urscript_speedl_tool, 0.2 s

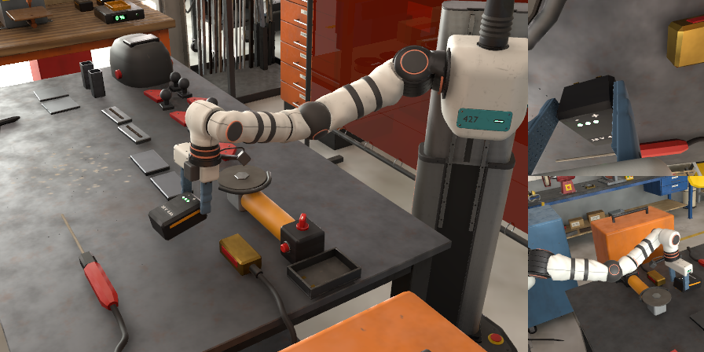R -143 704 1100, -7 100 -6, 60 -1 -80, 72. Camera 776, -1 50 87, 100 2 0

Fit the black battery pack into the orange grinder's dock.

speedl(in_tool([0.000, 0.000, 0.000, 0.00, 0.00, 0.00]), a=5)
rq_move(95)
